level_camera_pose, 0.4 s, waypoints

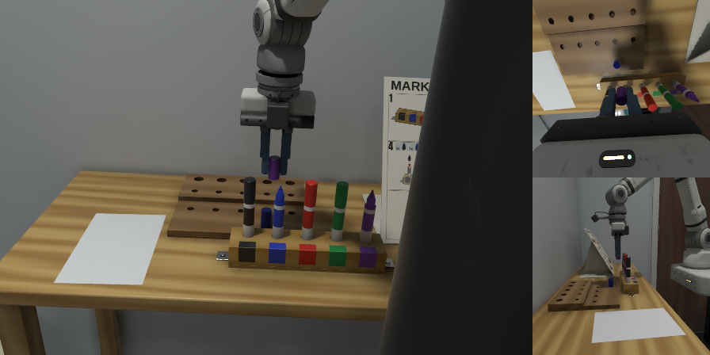R 26 314 707, 0 100 -1, 100 0 -2, 18. Base. Camera 463, 2 43 90, 100 -4 0
R507578427500600499600500498018 B500500500

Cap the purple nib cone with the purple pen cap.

R543569418500600499600500498000
